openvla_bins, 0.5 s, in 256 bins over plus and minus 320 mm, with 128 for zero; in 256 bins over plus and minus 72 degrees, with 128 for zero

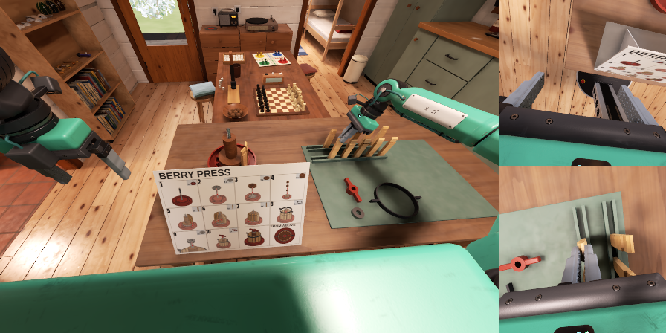R 385 -117 691, -34 60 73, -8 -79 61, 7. L -320 18 342, 0 62 79, 100 -7 5, 110. Base. Camera 617, 0 -61 -79

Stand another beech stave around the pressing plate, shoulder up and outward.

107 110 95 129 124 123 0 128 128 128 128 128 128 255 128 128 128
